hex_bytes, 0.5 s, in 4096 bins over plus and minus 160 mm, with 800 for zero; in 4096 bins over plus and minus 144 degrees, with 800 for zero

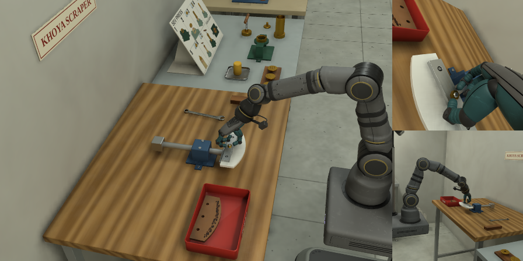R 55 951 1063, 2 100 1, -99 2 -15, 10, tips 15 23 91, 15 56 92, 6 36 63. Base. Camera 1023, -4 63 77, 100 6 0

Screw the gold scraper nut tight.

80780E8158017FF6F3DE7800800800800800800800800800800800800
